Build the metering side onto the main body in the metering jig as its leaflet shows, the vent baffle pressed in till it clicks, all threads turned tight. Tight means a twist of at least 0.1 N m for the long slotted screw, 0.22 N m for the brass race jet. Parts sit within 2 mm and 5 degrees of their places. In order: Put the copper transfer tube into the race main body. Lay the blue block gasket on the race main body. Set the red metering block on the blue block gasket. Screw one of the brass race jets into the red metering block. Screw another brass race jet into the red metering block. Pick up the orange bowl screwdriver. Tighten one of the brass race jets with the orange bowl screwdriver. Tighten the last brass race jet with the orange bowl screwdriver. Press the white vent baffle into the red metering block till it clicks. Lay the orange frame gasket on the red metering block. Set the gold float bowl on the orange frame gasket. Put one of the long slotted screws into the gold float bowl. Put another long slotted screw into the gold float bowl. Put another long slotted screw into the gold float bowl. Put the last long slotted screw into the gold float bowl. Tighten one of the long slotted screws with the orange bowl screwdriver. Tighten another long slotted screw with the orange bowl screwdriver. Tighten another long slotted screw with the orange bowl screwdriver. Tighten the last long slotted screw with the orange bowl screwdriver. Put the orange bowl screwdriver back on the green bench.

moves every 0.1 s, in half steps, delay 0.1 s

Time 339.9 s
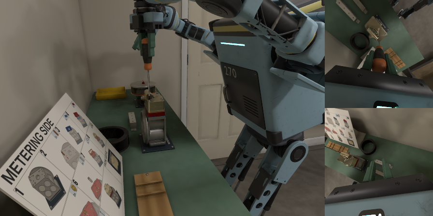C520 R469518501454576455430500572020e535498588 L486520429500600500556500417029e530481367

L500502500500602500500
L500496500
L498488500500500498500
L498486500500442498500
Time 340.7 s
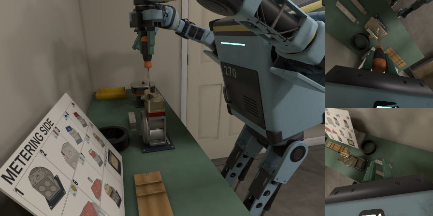C520 R469518501454576455430500572020e535498588 L486519429500600500584500445029e531478368

L500500502500382500500e516474507
L500500502500380500500
L502498502502380500500
L500500500502382500500
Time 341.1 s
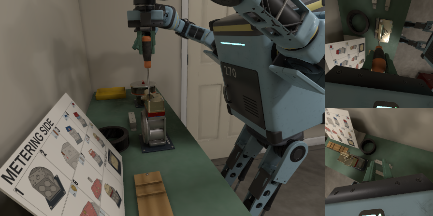C520 R469518501454576455430500572020e535498588 L486519429500600500595500532029e534473369

L500498500500382500500e515470511
L500500502500382498500
L500498502500380500500
L500500502500380500500e517470517
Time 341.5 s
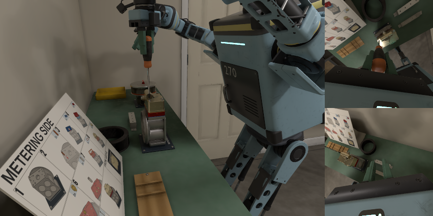C520 R469518501454577455430500572020e535498588 L486519429500600500535500594029e537467371

L502498502500390500500
L500502500500432500500
L500502500500474500500
hold
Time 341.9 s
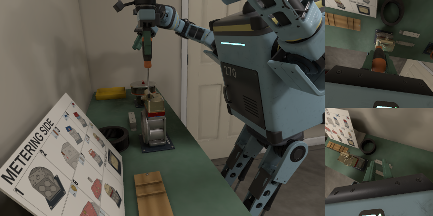C520 R469518501454576455430500572020e535498588 L486519430500600500482500598029e539463374

hold
L500500500
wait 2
L500502498500498500500
L502506496500496500500
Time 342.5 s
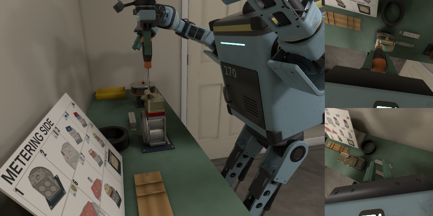C520 R469518501454576455430500572020e535498588 L486519430500600500481500598029e539463374

L502506496
L500504498
L500504496
L501504492
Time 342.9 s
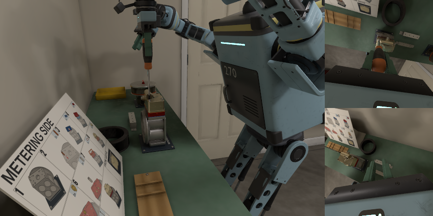C520 R469518501454576455430500572020e535498588 L486520429500600500480499598029e539463372

L501504488
L503504486
hold
hold
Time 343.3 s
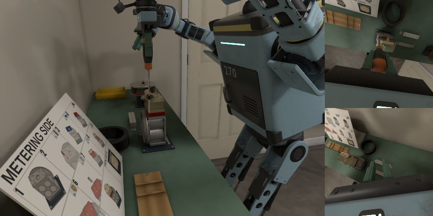C520 R469518501454576455430500572020e535498588 L487520427499600502480498598029e540464370

L500506502496506498500
L497506508496514498500
L498504506496524500500
L500504504498536500500
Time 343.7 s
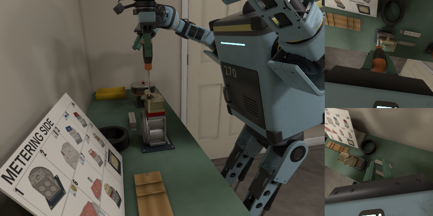C520 R469518501454576455430500572020e535498588 L486520428500600500490500600029e539464372

L500504500500564500500
L498504500500592500500e489520489
L498504500502604500500
L498504500502606500500
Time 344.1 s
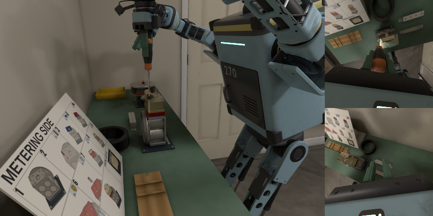C520 R469518501454576455430500572020e535498588 L486520429500600500548500588029e536468370

L498504500500606500500
L500504500500606500500e486524493
L500504500502606500500
L500504500502606500500
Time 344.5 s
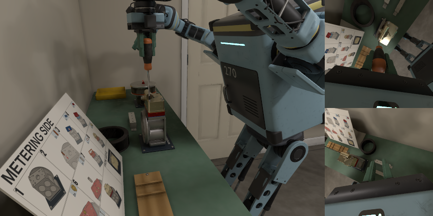C520 R469519501454577455430500572020e535498588 L486520429500600500596500527029e534474368

L500504502500608500500e488522495
L500504502500606500500
L500504502500606500500
L500504500500606498500
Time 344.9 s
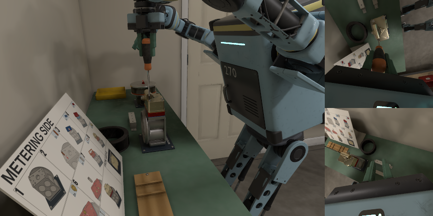C520 R469518501454577455430500572020e535498588 L486520429499600499587500450029e531478368

L500504500500606498500e490522497
L500502500500598498500
L500496500
L500488500500498498500
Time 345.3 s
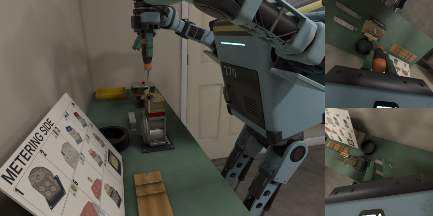C520 R469518501454577455430500572020e535498588 L486520429500600500541500409029e529482367

L502488500500442498500
L500494500500400500500e512474503
L500498502500384500500
L500498502500382500500
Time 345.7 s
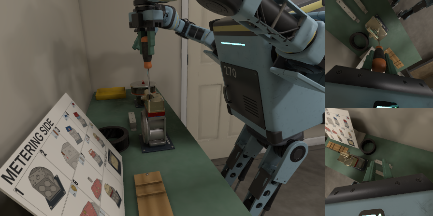C520 R469518501454576455430500572020e535498588 L486519429501600500587499450029e531477368

L500500502500382500500
L498500500502382500500e516470505
L500500500500382500500
L500498500500380500500
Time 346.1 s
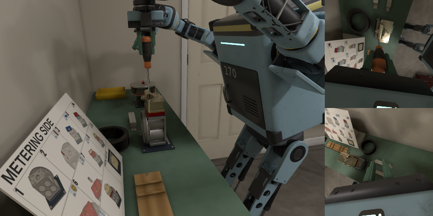C520 R469518501454577455430500572020e535498588 L486519429501600500593499536029e534472370

L500498502500380500500
L500498502500380500500
L500500502500382500500e517470515
L500500502500382500500
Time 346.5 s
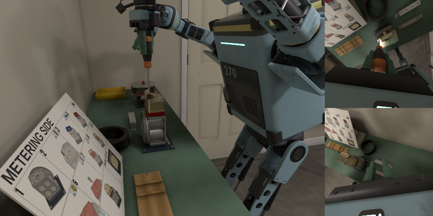C520 R469518501454577455430500572020e535498588 L486519429500600500530500596029e537466372

L500500502500382500500
L500500500500388500500
L500500500500430500500
L500502500500476500500
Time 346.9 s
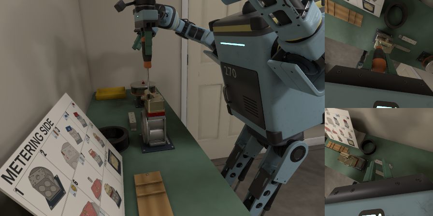C520 R469518501454576455430500572020e535498588 L486519430500600500457500590029e540462375

hold
hold
hold
L502502498
L502506496
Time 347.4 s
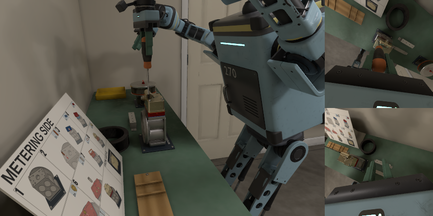C520 R469518501454576455430500572020e535498588 L486519429500600500456500590029e540462375

L500506496500498500500
L500504498
L502504494
L505504492
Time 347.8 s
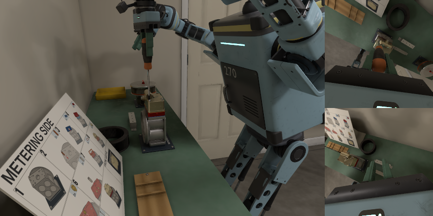C520 R469518501454576455430500572020e535498588 L486520429500600500455499589029e541462373

L505504488
L505504488
hold
L502502494496502498500
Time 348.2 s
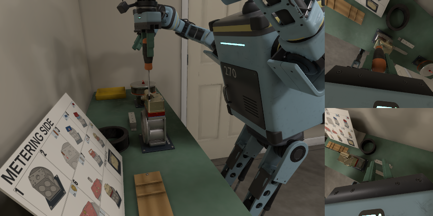C520 R469519501454577455430500572020e535498588 L487520428499600502455498589029e541462371

L500504500496506498500e497498512
L498504506496512498500
L498504506496524498500
L500504504498538500500
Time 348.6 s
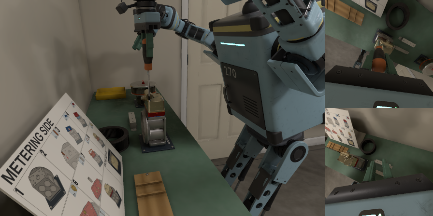C520 R469518501454576455430500572020e535498588 L486520428500600500464500593029e540462373

L500504500500566500500
L500504500500594500500
L498504500500608500500e483526487
L498504500500612498500
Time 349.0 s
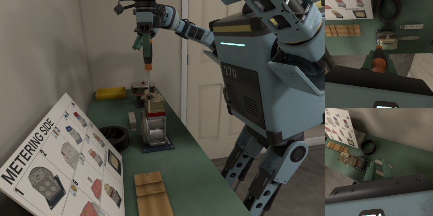C520 R469518501454577455430500572020e535498588 L486520428500600500526500597029e537467371

L498504500500612500500
L500504500500610500500
L500504500500610500500e487526491
L500504500500610500500
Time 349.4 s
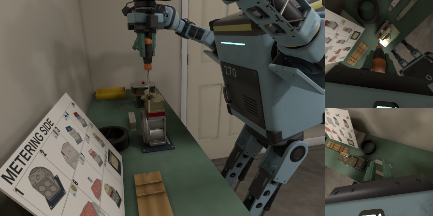C520 R469518501454576455430500572020e535498588 L486521429500600500589500546029e534472369

L500504500500610500500
L500504500500610500500e486524495
L500504500500610498500
L500504500500612498500
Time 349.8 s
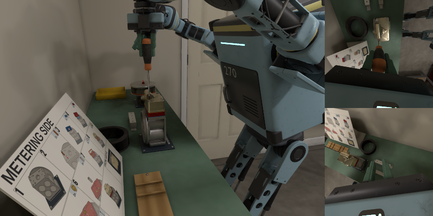C520 R469518501454576455430500572020e535498588 L486521429500600500594500466029e532477367

L500504500500610500500e490520497
L500504500500610500500
L500504500500610500500
L500502500500602500500
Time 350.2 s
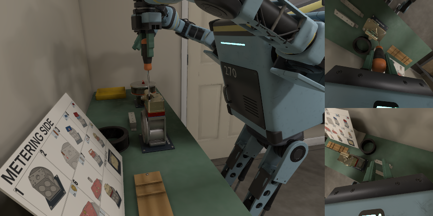C520 R469518501454576455430500572020e535498588 L486521429500600500539500408029e529482367

L500496500
L500488500500498500500
L500486500500442500500e505478508
L500494502500402498500e512472505
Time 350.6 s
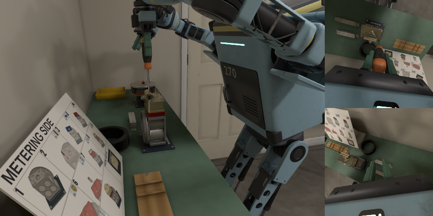C520 R469518501454576455430500572020e535498588 L486519429500600500534500406029e529482367

L500500502500384498500
L500500500500382500500
L500498500500382500500
L500498500500380500500
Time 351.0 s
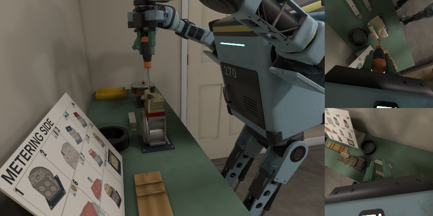C520 R469518501454576455430500572020e535498588 L486519429500600500594500467029e532477368

L500500502500380500500e516472505
L500500502500380500500
L502498502500382500500
L500500502502382500500
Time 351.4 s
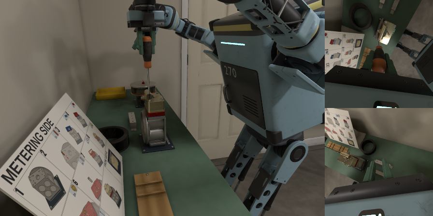C520 R469518501454577455430500572020e535498588 L486519429500600500585500553029e534471370

L500498500502382500500e517470509
L502500500500382498500
L502498502500382498500
L500500502500388500500
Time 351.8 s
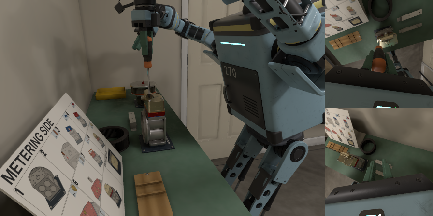C520 R469518501454576455430500572020e535498588 L486519429501600500512500599029e538465372

L500502500500430500500e511480513
L500504500500474500500
hold
hold
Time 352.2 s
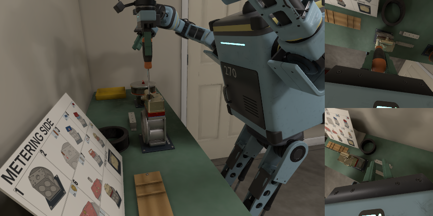C520 R469518501454576455430500572020e535498588 L486519429500600500480500598029e540463374

hold
L500502500
L500504498500498500500
L500506496
L500506496
L500504494
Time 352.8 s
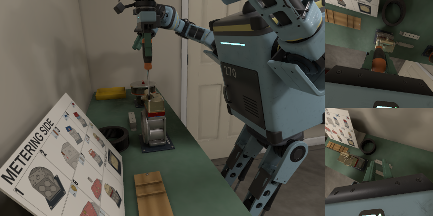C520 R469518501454576455430500572020e535498588 L486520429500600500479500598029e540463373

L501504492
L503504488
L503504486
hold
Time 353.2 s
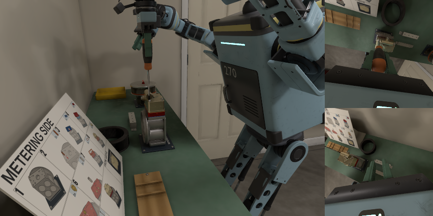C520 R469518501454576455430500572020e535498588 L487520428500600502479498598029e540463371

L500504496
L500506502494506498500
L497506508496514500500
L500506506496524500500
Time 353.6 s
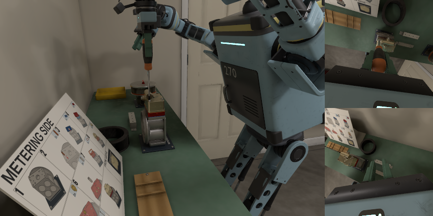C520 R469518501454576455430500572020e535498588 L486521428500600501482499598029e539464372

L500504502498538500500
L498504500500566500500
L498504500500590500500
L498504500500602500500e485524491
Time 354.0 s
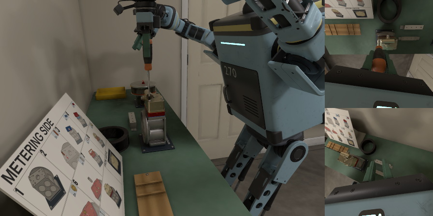C520 R469518501454576455430500572020e535498588 L486521429500600500520500598029e537467371

L498504500500606500500
L498504500502606500500
L500504500502606500500
L500504500500606500500e488522493
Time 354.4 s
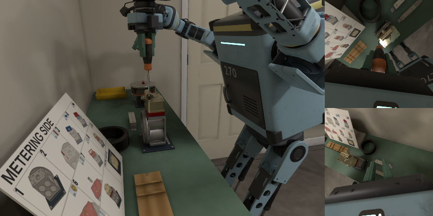C520 R469518501454576455430500572020e535498588 L486521429500600500583500555029e534473369

L500504502500606500500
L500504502500606500500
L500504500500606500500
L500504500500606500500e490518497
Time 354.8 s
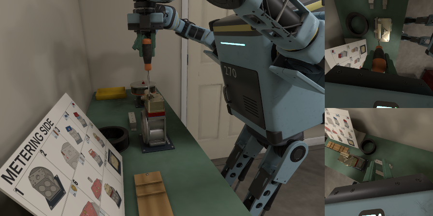C520 R469518501454576455430500572020e535498588 L486521429500600499598500480029e532477368

L500504500500606498500
L500504500500604500500
L500502500500598500500
L498496500
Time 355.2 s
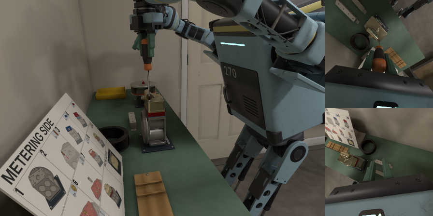C520 R469518501454576455430500572020e535498588 L486521429500600500556500417029e530481367

L498488500500498498500
L500488500500442500500
L500494500500402500500e512474503
L500500500500384500500
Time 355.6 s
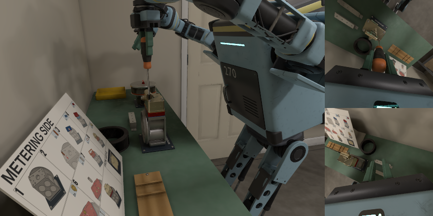C520 R469518501454576455430500572020e535498588 L486519429500600500568500426029e531479368

L500498502500382500500
L500500502502382500500e512476505
L500498500502382500500
L500498500500380500500
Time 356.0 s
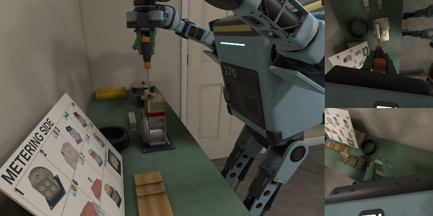C520 R469519501454577455430500572020e535498588 L486519429500600500600500506029e533474369

L500498502500380500500e515472509
L500500502500382498500
L500500502500382500500
L500500500500380500500e519470511
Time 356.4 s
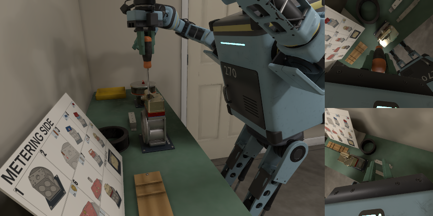C520 R469518501454576455430500572020e535498588 L486519429501600500557500582029e536468371

L500498502500382500500
L500498502500382500500
L500500502500388500500e517474517
L500502500500430500500
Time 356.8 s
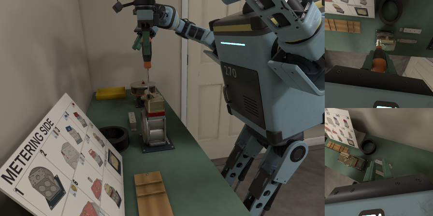C520 R469518501454576455430500572020e535498588 L486519429500600500472500596029e540462375

L500504500500476500500
hold
hold
hold
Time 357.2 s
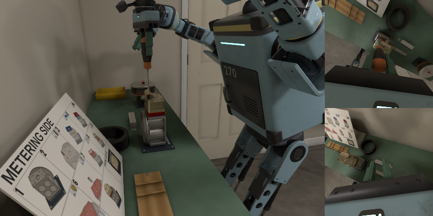C520 R469518501454576455430500572020e535498588 L486519429500600500453500588029e540461375

L502502500500496500500
L502504498500494500500
L502506498500496500500
L502504498
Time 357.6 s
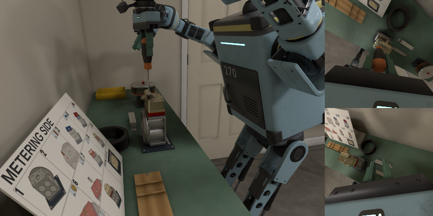C520 R469518501454576455430500572020e535498588 L486520429500600500451500587029e541461375

L502504496
L505504492
L505504488500500498500
L507504488
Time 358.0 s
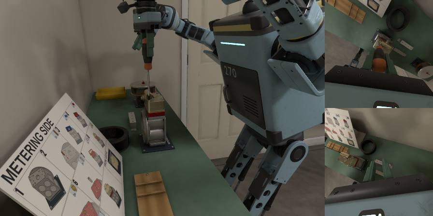C520 R469518501454576455430500572020e535498588 L487520428499600501451499587029e541461373

L505504492
hold
L500506502496506498500
L498506506496512498500
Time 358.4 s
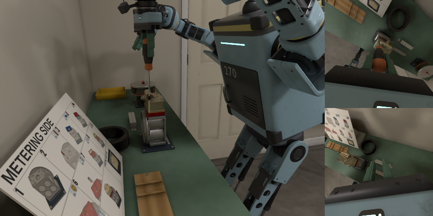C520 R469518501454576455430500572020e535498588 L487521428499600501452498588029e541461372

L498504506496524498500
L498504502498538498500
L498504500500568500500e491516489
L498504500502596500500
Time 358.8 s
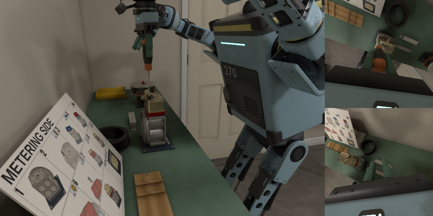C520 R469518501454576455430500572020e535498588 L486521429500600499481501598029e539463373

L498504500502610500500
L498504500500612500500e483528487
L498504500502612500500
L498504500502614500500
